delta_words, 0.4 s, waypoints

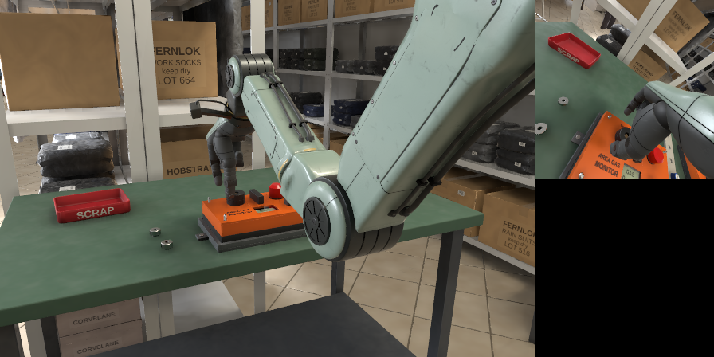R -94 265 868, 0 100 0, -37 0 93, 43, tips 19 14 149, 19 99 150, 8 53 89, -13 49 79. Base. Camera 367, 0 28 96, 100 0 0

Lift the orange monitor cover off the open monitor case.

R right 67 up 19 away 18 ccw 2 close 1t500500500i500500500m500500500r500500500 B500500500
